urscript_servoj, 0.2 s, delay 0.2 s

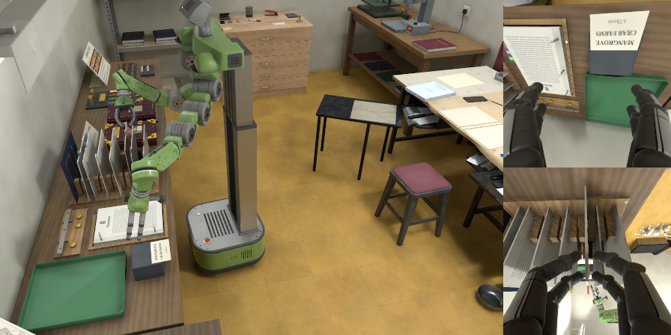R joints 2 -19 73 75 113 -150 -86, 463 -29 197, 7 70 -71, -100 10 0, 18, tips 18 -17 146, 18 17 147, -18 15 147, -18 -15 147. L joints 59 76 2 26 67 -130 -103, 484 700 200, 28 -19 -94, 13 98 -16, 126, tips 18 74 147, 18 -74 147, -18 -74 147, -18 74 147. Torso joints 689. Base. Camera 402 1860 1208, -24 -77 -58, -95 31 -1
servoj([0.0263, -0.3283, 1.2705, 1.3010, 1.9652, -2.6253, -1.5056]) # right
rq_move(219) # right
set_thumb([0.018, -0.017, 0.146]) # right
set_index([0.018, 0.017, 0.147]) # right
set_middle([-0.018, 0.015, 0.147]) # right
set_ring([-0.018, -0.015, 0.147]) # right
servoj([1.0258, 1.3251, 0.0367, 0.4467, 1.1766, -2.2735, -1.7947]) # left
rq_move(0) # left
set_thumb([0.018, 0.074, 0.147]) # left
set_index([0.018, -0.074, 0.147]) # left
set_middle([-0.018, -0.074, 0.147]) # left
set_ring([-0.018, 0.074, 0.147]) # left
set_torso([0.689])
set_base([0.000, 0.000, 0.0000])

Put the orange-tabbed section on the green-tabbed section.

servoj([-0.0066, -0.3148, 1.2374, 1.3257, 1.9181, -2.5822, -1.5199]) # right
rq_move(227) # right
set_thumb([0.018, -0.015, 0.147]) # right
set_index([0.018, 0.015, 0.147]) # right
set_middle([-0.018, 0.014, 0.146]) # right
set_ring([-0.018, -0.014, 0.147]) # right
